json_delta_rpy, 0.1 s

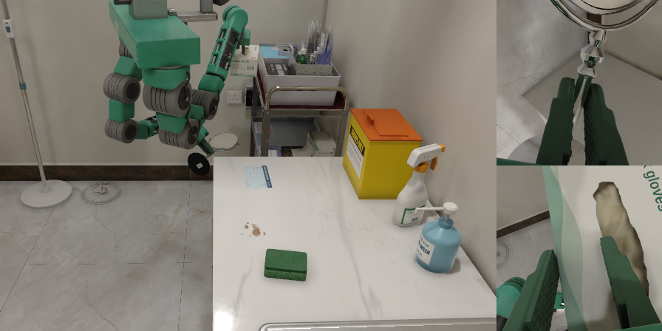R 421 267 1067, 29 60 -74, 90 -43 0, 39. L 301 245 586, 50 -55 -67, 45 -50 74, 11. Base. Camera -288 -1552 1647, 34 79 -51, 93 -37 4

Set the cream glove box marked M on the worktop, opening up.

{"right": {"grip": 0.32}, "left": {"grip": 0.00}, "base": {"forward": -24.7, "left": -4.2, "turn_left": -0.8}}
